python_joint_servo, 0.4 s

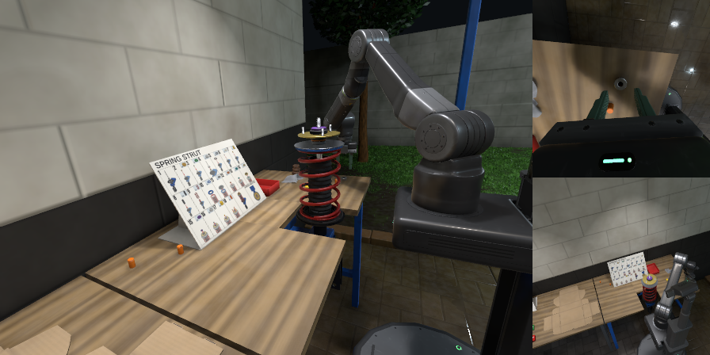R joints 47 59 71 -1 50 -147, 413 -476 69, -1 0 -100, -98 -18 1, 46. Torso joints 518. Base. Camera 165 751 418, 47 -83 -30, -88 -47 -8
arm.servo_j([0.820, 1.028, 1.241, -0.010, 0.871, -2.567])
arm.gripper.move(0.046)
torso.move(0.518)
base.move(0.000, 0.000, 0.000)

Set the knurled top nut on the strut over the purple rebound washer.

arm.servo_j([0.822, 1.084, 1.236, 0.001, 0.817, -2.576])
